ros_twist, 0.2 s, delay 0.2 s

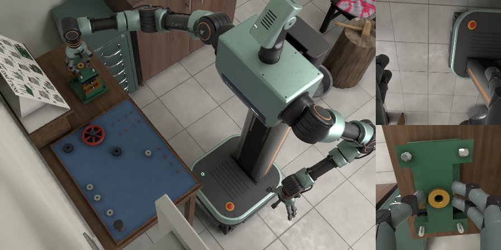R 453 -644 965, 4 0 -100, 100 -1 4, 33, tips 0 -25 145, 12 25 147, -12 26 147. L 92 310 714, 0 0 -100, 0 -100 0, 126, tips 0 75 145, 12 -74 147, -12 -74 147. Base. Camera 755 455 2446, -30 -35 -89, -79 61 2

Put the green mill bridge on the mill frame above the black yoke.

right_twist: {linear: {x: -0.005, y: 0.001, z: 0.002}, angular: {x: 0.00, y: 0.00, z: 0.00}}
right_gripper: {position: 0.046}
right_thumb: {thumb_x: 0.000, thumb_y: -0.023, thumb_z: 0.001}
right_index: {index_x: 0.000, index_y: 0.009, index_z: 0.001}
right_middle: {middle_x: 0.000, middle_y: 0.009, middle_z: 0.001}
left_twist: {linear: {x: 0.000, y: 0.000, z: 0.000}, angular: {x: 0.00, y: 0.00, z: 0.00}}
left_gripper: {position: 0.126}
left_thumb: {thumb_x: 0.000, thumb_y: 0.000, thumb_z: 0.000}
left_index: {index_x: 0.000, index_y: 0.000, index_z: 0.000}
left_middle: {middle_x: 0.000, middle_y: 0.000, middle_z: 0.000}
cmd_vel: {linear: {x: 0.000, y: 0.000}, angular: {z: 0.00}}
